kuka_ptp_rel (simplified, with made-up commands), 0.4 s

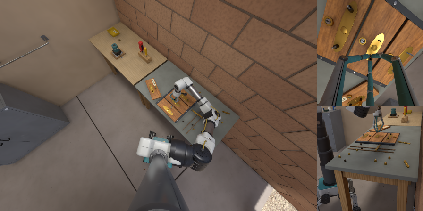R joints 56 27 -61 84 -121 98 82, 537 -63 64, -1 0 -100, -82 57 1, 8, tips 0 -8 199, 8 5 199, -11 7 199. Torso joints 464. Base. Camera 34 5 1124, 35 8 -93, 21 -98 0

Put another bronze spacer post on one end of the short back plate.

PTP_REL {A1 -0.65, A2 -0.13, A3 -0.36, A4 -0.67, A5 -0.54, A6 -1.04, A7 -0.34}
GRIP(0.0)
